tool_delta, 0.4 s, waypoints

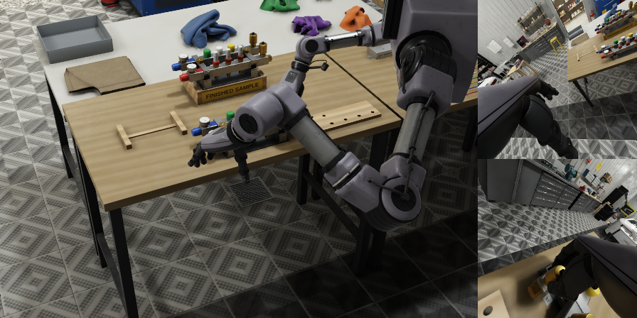R 185 1222 1866, 1 100 1, -59 1 -81, 24, tips 14 27 124, 22 65 125, 5 67 125, -11 40 59, -27 38 54. L -34 877 1099, 0 100 0, 76 0 -65, 96, tips 15 12 123, 26 -105 124, 5 -106 125, -16 -106 122, -40 -102 103. Base. Camera 1335, 0 61 79, 100 1 0

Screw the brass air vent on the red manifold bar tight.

R499501500499500597486t502520494i499490497m500491497r500501498l500502497 L500500500500500500500t500500500 B500500500
